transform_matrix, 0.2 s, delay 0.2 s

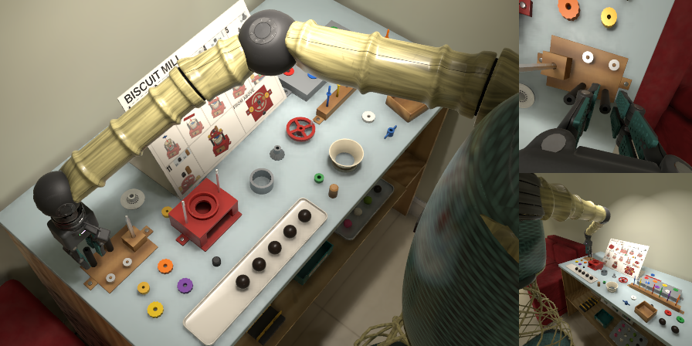R 805 274 868, -1 0 -100, 9 100 0, 30. Base. Camera 146 552 2062, 33 -46 -83, -81 -58 0
matrix: -0.996 0.090 -0.007 0.805 0.090 0.996 0.000 0.274 0.007 -0.001 -1.000 0.868; gripper: 0.030
base: 0.000 0.000 0.000

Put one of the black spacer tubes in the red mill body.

matrix: -0.996 0.090 -0.008 0.805 0.090 0.996 0.000 0.274 0.008 -0.001 -1.000 0.863
